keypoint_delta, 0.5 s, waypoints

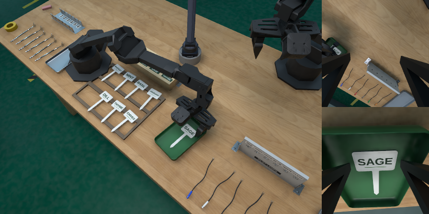R 43 749 385, -25 94 -24, 69 -1 -72, 66. L 263 474 460, -3 100 2, 99 3 -10, 66. Camera 770, -7 84 54, 100 8 0

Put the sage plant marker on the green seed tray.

R490435510500500500500500500 L499500500500500499500500499
